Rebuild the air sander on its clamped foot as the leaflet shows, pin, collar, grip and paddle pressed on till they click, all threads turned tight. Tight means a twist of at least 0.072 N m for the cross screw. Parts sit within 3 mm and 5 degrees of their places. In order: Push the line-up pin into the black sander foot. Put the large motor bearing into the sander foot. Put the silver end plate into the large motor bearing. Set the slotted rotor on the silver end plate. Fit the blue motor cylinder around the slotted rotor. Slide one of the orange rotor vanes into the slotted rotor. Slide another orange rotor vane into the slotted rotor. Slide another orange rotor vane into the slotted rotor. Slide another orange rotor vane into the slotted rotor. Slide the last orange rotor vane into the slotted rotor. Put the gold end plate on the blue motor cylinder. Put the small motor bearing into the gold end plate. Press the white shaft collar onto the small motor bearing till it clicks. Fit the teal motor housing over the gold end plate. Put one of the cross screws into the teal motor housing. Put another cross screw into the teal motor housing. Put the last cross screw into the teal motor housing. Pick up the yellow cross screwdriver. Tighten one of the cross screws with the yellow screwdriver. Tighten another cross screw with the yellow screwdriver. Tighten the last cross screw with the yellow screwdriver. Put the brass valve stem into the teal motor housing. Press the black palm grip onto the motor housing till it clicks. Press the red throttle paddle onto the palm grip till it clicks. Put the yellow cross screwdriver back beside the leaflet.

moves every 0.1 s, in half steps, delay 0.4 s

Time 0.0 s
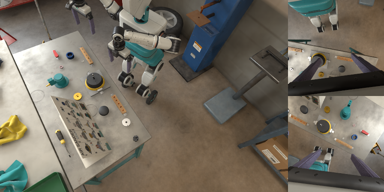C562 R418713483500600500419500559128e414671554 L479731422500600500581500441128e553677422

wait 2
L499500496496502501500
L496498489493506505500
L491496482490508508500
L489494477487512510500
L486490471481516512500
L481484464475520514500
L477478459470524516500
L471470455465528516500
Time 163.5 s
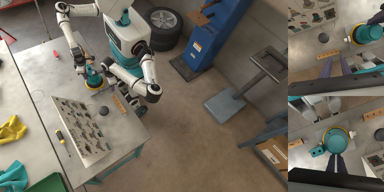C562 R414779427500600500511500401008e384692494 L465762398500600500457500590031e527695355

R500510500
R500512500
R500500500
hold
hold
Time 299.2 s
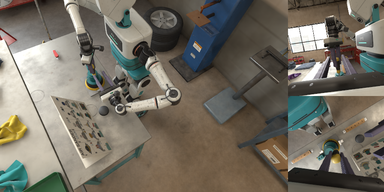C562 R433744421500600500483500401033e407659489 L448724400444494582583500556048e557711360

hold
hold
hold
R498500501500496500500
R498496501500490500500
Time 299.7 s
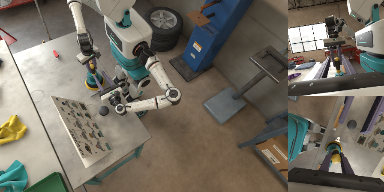C562 R433744421500600500434500425033e413655490 L448724400444494582583500556048e557711359

R500494500500464500500
R502496499500432500500
R502500499500408500500
R500500500500394500500
R500500500500388500500
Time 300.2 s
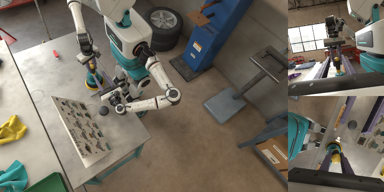C562 R433744421500600500439500421033e412655490 L448724400444494582583500556048e557711360

R502500499500386500500
R502500499500386500500
R500500500500386500500e481528495
R500500500500386500500
R502498499500388500500
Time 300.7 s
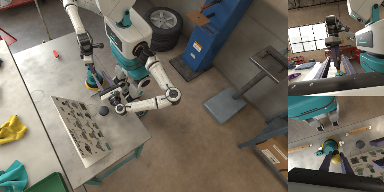C562 R433744421500600500528500404033e404663489 L448724400444494582583500556048e557711360

R503500501500388500500
R501500502500386500500
R501500502500386500500
R500500500500386500500
R500500500500386500500e491524493
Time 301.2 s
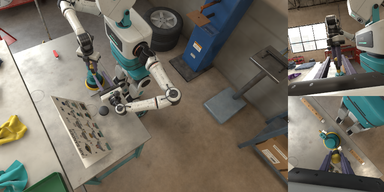C562 R434744421500600500598500480033e398671487 L448724400444494582583500556048e557711360

R499500503502388499500
R499500503502388499500
R500500500500386500500
R500500500500386500500
R500500500500386500500e496518495
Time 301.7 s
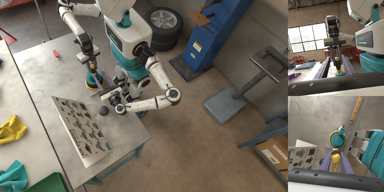C562 R434744421500600500563500578033e394680485 L448724400444494582583500556048e557711360

R498500501500386500500
R498500501500390500500
R500500500500402500500
R500500500501420502500
R500500500501452502500
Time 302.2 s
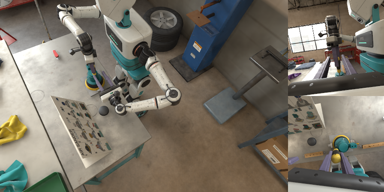C562 R433744421500600500461500592033e392687483 L448724400444494582583500556048e557711360

R500500500500484500500
hold
hold
R500504500
R500508500500506500500
